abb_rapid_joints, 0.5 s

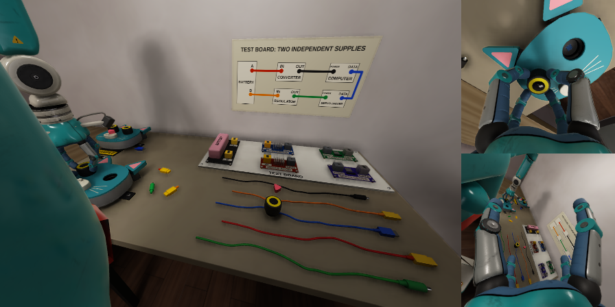R joints 36 57 -3 139 117 -53 82, 288 -111 453, 1 98 -18, 99 -3 -11, 126, tips 0 -73 123, 72 0 123, 0 72 123, -72 0 123. L joints -43 133 -42 126 -59 -3 -67, 93 570 69, -2 2 -100, 58 -81 -3, 39, tips 0 27 123, 26 0 123, 0 -26 123, -26 0 122. Torso joints 543. Base. Head 46 31. Camera 138 64 310, 60 61 -52, 72 -70 0
T_ROB_R: MoveAbsJ [36.4,56.6,-3.4,138.9,117.2,-52.7,82.5], vmax, fine, tool0;
T_ROB_R: g_MoveTo 126.1;
T_ROB_R: Set_thumb [0.0,-72.6,123.2];
T_ROB_R: Set_index [72.4,0.0,123.3];
T_ROB_R: Set_middle [0.0,72.4,123.3];
T_ROB_R: Set_ring [-72.4,0.0,123.3];
T_ROB_L: MoveAbsJ [-42.5,133.2,-41.9,125.6,-58.9,-2.6,-66.6], vmax, fine, tool0;
T_ROB_L: g_MoveTo 39.4;
T_ROB_L: Set_thumb [0.0,26.6,122.6];
T_ROB_L: Set_index [26.2,0.0,122.9];
T_ROB_L: Set_middle [0.0,-26.2,123.0];
T_ROB_L: Set_ring [-25.6,0.0,122.5];
Set_torso [542.8];
Set_base [0.0,0.0,0.0];
Set_head [45.8,31.3];

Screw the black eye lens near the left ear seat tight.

T_ROB_L: MoveAbsJ [-38.8,131.9,-44.3,125.9,-27.8,-1.3,-36.0], vmax, fine, tool0;
T_ROB_L: g_MoveTo 40.4;
T_ROB_L: Set_thumb [0.0,26.2,122.5];
T_ROB_L: Set_index [27.2,0.0,122.9];
T_ROB_L: Set_middle [0.0,-27.3,123.0];
T_ROB_L: Set_ring [-26.5,0.0,122.5];
Set_head [45.9,31.3];
